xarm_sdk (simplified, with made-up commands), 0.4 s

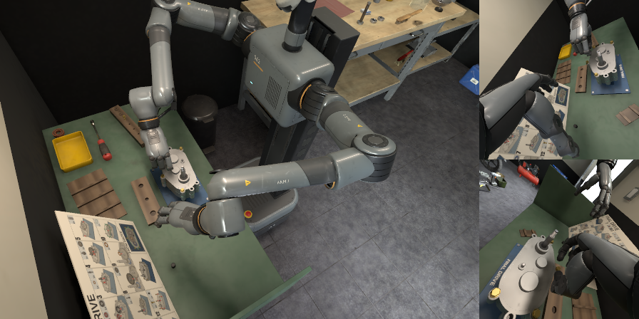R 550 53 984, 0 7 -100, 20 98 7, 10, tips 17 28 107, 26 65 109, 6 44 75, -13 40 67. L 587 319 1069, -1 0 -100, -57 82 0, 96, tips 17 22 117, 30 -115 118, 6 -116 119, -19 -116 116. Base. Camera 689 599 1807, -37 -44 -82, -85 52 10
right.set_servo_cartesian([550.5, 53.4, 984.4, 176.0, -0.6, 168.6])
right.set_gripper_position(90)
right.move_thumb(17.2, 27.7, 107.2)
right.move_index(25.6, 65.1, 108.6)
right.move_middle(5.6, 43.6, 74.9)
right.move_ring(-13.1, 40.4, 66.6)
left.set_servo_cartesian([586.8, 319.1, 1069.0, 179.9, -0.4, -145.5])
left.set_gripper_position(850)
left.move_thumb(16.8, 21.6, 117.1)
left.move_index(30.1, -114.9, 118.0)
left.move_middle(5.6, -116.1, 119.2)
left.move_ring(-18.9, -115.8, 116.1)
base.move(0.0, 0.0, 0.0)

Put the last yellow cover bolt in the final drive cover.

right.set_servo_cartesian([559.8, -48.3, 983.8, 177.6, -1.0, 158.2])
right.set_gripper_position(87)
right.move_thumb(17.4, 27.4, 107.2)
right.move_index(25.5, 65.2, 108.6)
right.move_middle(5.6, 43.6, 74.6)
right.move_ring(-13.2, 40.2, 66.1)
left.set_servo_cartesian([586.5, 318.8, 1069.0, 179.9, -0.4, -145.5])
left.move_thumb(16.7, 21.6, 117.1)
left.move_index(30.6, -115.8, 118.1)
left.move_middle(5.6, -115.5, 119.7)
left.move_ring(-18.9, -115.2, 116.3)
base.move(-0.2, 0.0, 0.0)
